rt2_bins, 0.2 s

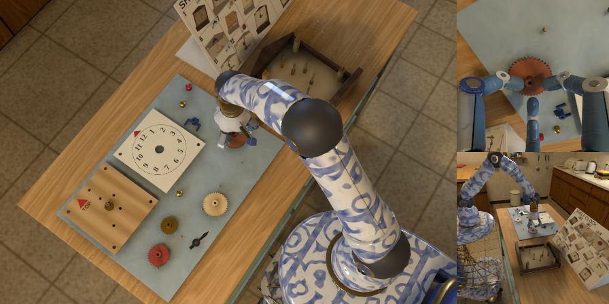R 506 -121 58, -1 1 -100, 80 60 0, 29, tips 0 -22 133, 20 11 133, -20 11 133. Base. Camera 209 279 1213, 22 -28 -93, -82 -57 -3

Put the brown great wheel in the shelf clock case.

0 130 123 120 128 126 128 203 128 128 128 128 128 128 128 128 128 128 128 128
